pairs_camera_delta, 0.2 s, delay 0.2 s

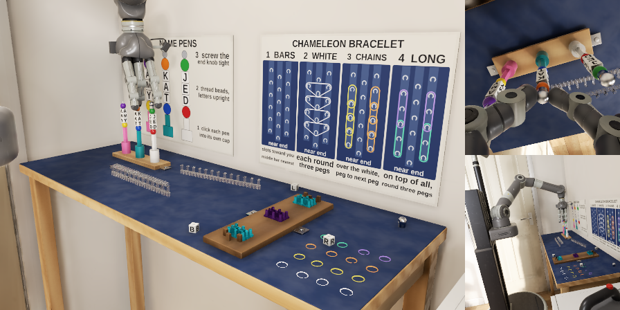R -266 -159 1173, 0 97 26, 45 23 -86, 10, tips 0 -17 176, 30 99 175, 0 16 178, -30 95 176. Base. Camera 336, 0 -97 -26

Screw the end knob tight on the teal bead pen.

position x=-1 y=-1 z=-1 rotation rx=+0.2 ry=+48.1 rz=+13.1 grip=-10 thumb thumb_x=+0 thumb_y=+9 thumb_z=-3 index index_x=+0 index_y=+1 index_z=+0 middle middle_x=+0 middle_y=-14 middle_z=-6 ring ring_x=+0 ring_y=+0 ring_z=+0 | base forward=+0 left=+0 turn_left=+0.0
